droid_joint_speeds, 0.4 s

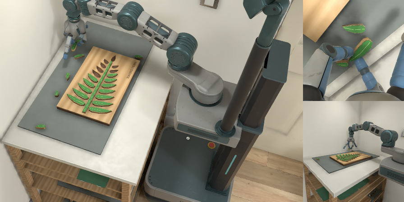R joints 22 -17 63 42 0 74 -3, 755 -117 77, 3 0 -100, 100 -5 3, 10, tips 0 -13 158, 116 0 145, 0 16 157, -118 0 143. Torso joints 595. Base. Camera 91 1109 1491, 11 -58 -81, -95 -29 8

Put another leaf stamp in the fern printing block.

[0.42, -0.78, -0.64, 1.16, -0.03, -0.47, -0.86, 1.00, 0.000, 0.000, 0.000, 0.000, 0.000, 0.000, 0.000, 0.000, 0.000, 0.000, 0.000, 0.000, 0.000, 0.000, 0.000, 0.000]
